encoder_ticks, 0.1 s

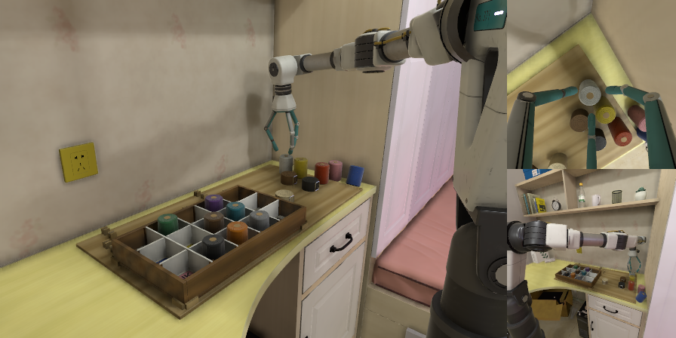R joints 64 70 -65 32 -100 82 -41, 444 -782 107, -7 -7 -99, -100 -4 7, 60, tips 0 -37 199, 32 18 199, -31 18 199. Torso joints 391. Base. Camera 199 515 494, 26 -91 -34, -96 -28 0
2778,2849,1303,2414,911,2983,1580,60,0,-37,199,32,18,199,-31,18,199,391,0,0,2048

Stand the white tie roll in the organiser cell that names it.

2755,2831,1305,2388,921,2958,1570,61,0,-37,199,32,18,199,-31,19,199,391,0,0,2048
